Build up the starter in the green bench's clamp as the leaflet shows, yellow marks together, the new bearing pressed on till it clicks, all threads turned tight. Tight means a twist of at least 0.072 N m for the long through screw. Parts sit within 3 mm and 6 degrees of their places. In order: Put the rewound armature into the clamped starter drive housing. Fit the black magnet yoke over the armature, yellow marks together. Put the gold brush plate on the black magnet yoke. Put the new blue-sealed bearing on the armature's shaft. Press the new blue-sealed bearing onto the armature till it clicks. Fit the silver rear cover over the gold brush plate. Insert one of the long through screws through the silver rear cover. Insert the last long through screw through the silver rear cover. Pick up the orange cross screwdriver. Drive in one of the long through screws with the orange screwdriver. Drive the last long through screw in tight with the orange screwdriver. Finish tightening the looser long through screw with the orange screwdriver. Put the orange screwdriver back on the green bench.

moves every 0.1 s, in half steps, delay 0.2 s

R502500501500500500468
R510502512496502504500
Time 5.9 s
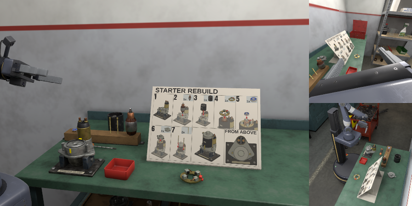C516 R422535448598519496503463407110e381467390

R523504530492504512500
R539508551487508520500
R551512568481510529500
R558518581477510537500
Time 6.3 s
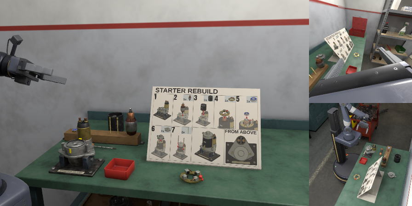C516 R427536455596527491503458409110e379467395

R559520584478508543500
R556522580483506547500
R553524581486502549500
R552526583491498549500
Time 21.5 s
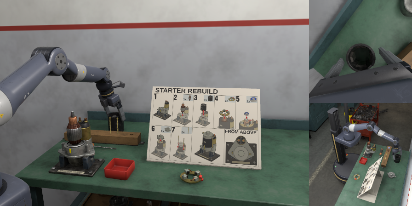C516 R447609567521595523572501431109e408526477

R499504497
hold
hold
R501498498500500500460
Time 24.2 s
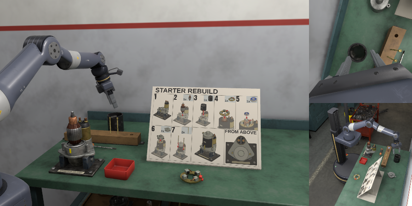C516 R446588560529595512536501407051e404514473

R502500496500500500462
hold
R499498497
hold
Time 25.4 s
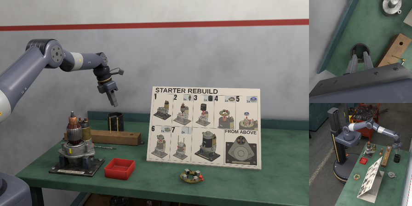C516 R446593565522595521567501426030e407519475

R501520498500490500540
R501510498500498500540
R501502498500500500540
R499498497502500501540
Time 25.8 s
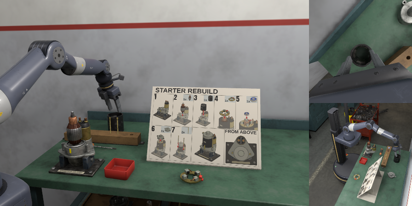C516 R446599566519595525579500438066e408520475

hold
R501496498
hold
hold
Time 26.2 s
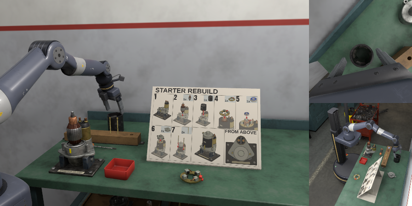C516 R446599566519595525579501438097e408520475

hold
R501522498
R501544498
R501548498498500499500
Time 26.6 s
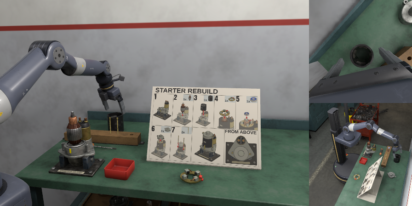C516 R446600567519595526579501438110e408521475

R501536498
R499526497
R499518497
hold
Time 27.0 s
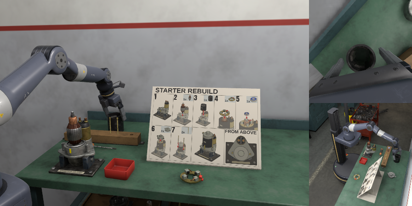C516 R446609567519595525579500438110e408525477

R501500498
R501498498502500501460
R501498498500500500460
R499498497500500500460
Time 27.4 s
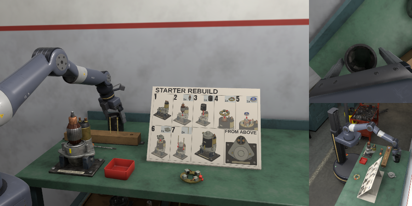C516 R446611567519595525579500438109e409526477

R499498497500500500460
R501498498500500500460
R501498498500500500460
R501498498500500500490
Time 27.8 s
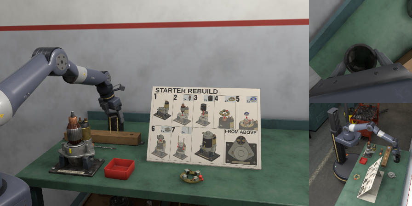C516 R446611566519595525579500438079e409526477

R501498498500500500490
R501498498500500500490
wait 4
R501480498500504500500
R500462496500510500500
R501436494503520499500
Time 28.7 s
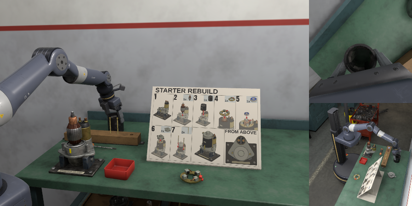C516 R446611566519595525579500438080e409526477

R498416486503530499500
R497418479501536498500
R497428476501538498500
R494436472500538500500
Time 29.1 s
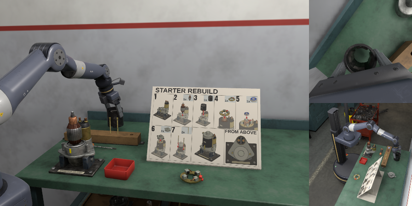C516 R447601565522595522569500428079e407520475

R494438468502538501500
R495444466503538499500
R496448464501538498500
R492452462500536500500
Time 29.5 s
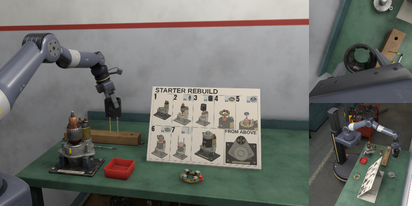C516 R446588559527595514545500411079e404513472

R493454461500536500500
R493458461500538500500
R491460460500538500500
R491462460500536500500
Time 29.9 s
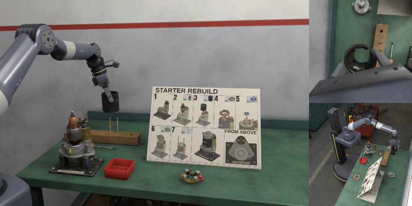C516 R445579552531595506518500402079e402506468

R491462460500538500500
R490464459500538500500
R490466459500538500500
R490466459501538498500
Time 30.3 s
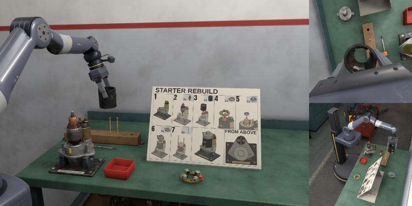C516 R443572542531595496485500401079e400500464

R490468459500536500500
R490468457500536500500
R490470457500538500500
R490472459500538500500
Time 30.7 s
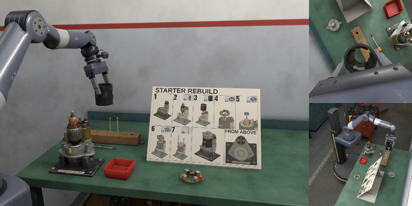C516 R440566534528595487458500409079e399495460

R489472456500538500500
R489472456498538499500
R489472456498538499500
R490474457500536500500
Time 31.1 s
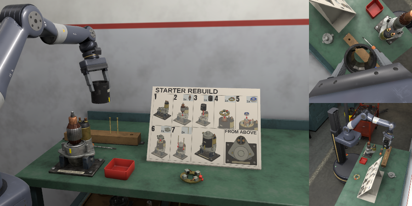C516 R438561524523595479433500425079e399491456

R489474456500536500500
R487474455500538500500
R487476455500538500500
R488476453500536500500
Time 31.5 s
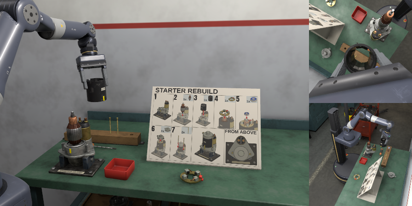C516 R436557515516595473415500447079e399487451

R488476453500536500500
R485476454500538500500
R486478453500538500500
R487478451500538500500
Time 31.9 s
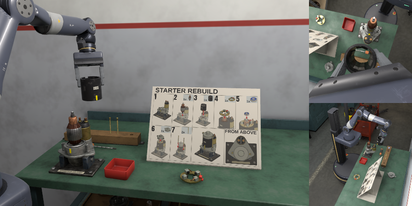C516 R433554507509595470405500470079e398483446

R488478449500538500500
R484480447500536500500
R484482447498536499500
R485482445498536499500
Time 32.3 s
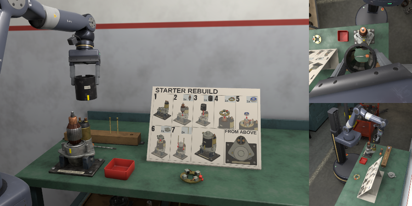C516 R430550495499595469400500503079e397477435

R484484443500536500500
R482488437500538500500
R482492437499536502500
R486500448499530502500
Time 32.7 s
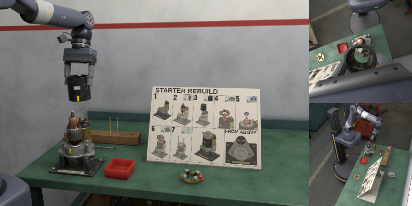C516 R427549483491595470405500531079e394472425

R490508461500522500500
R494512477500514500500
R497510487500506500500
R500504496
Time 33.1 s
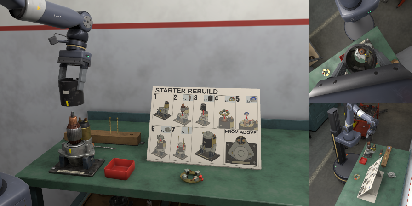C516 R424551473484595473413500550079e392470418

hold
R500494500
hold
hold
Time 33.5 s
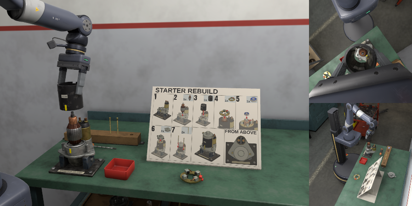C516 R424553472484595473414500551079e392470418

hold
R498502499499504502500
R498512499
R500514500
R500510500500502500500
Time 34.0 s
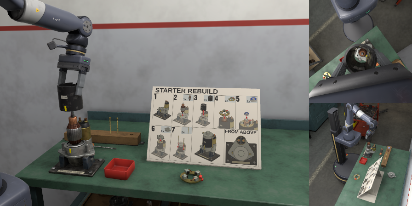C516 R423554472483595473415499553079e392470419

R500512500
R501520498
R501534498
R499546497
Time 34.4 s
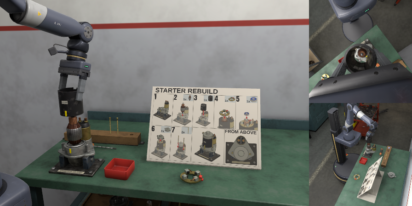C516 R423560472482595473415499553079e394471421

R500552500
R500552500
R501554498
R501552498
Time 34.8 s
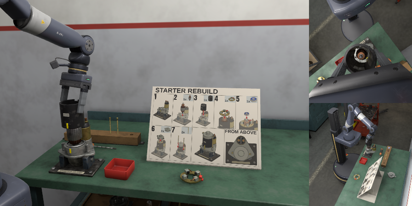C516 R423571472482595473415499553079e396472424

R499544497
R499534497
R499522497
R500512500
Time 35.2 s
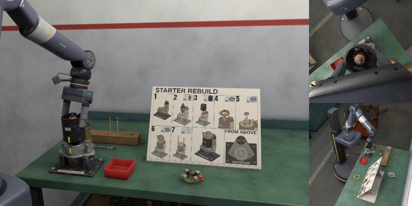C516 R423584472482595473415499553079e400476431

R500506500
R501502498
hold
R500496500
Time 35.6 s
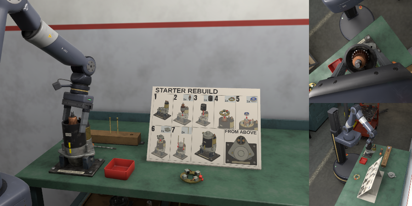C516 R423587472483595473415500553080e401477432

hold
hold
hold
R501500498500500500514
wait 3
